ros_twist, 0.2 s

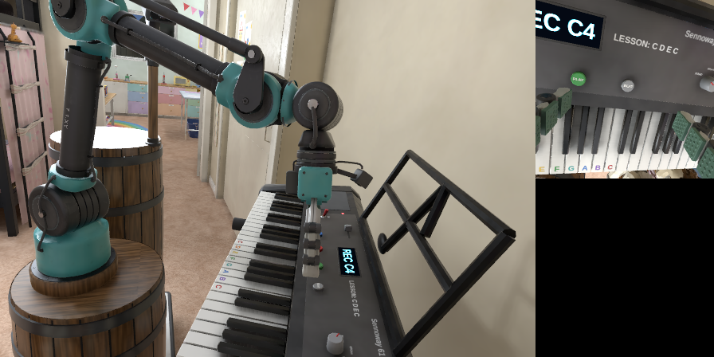R 637 407 1008, 23 0 -97, 86 -47 20, 116. Camera 1050 158 1303, -89 33 -31, 31 94 11

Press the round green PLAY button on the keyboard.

twist: {linear: {x: 0.059, y: 0.037, z: -0.056}, angular: {x: 0.00, y: 0.00, z: 0.00}}
gripper: {position: 0.116}
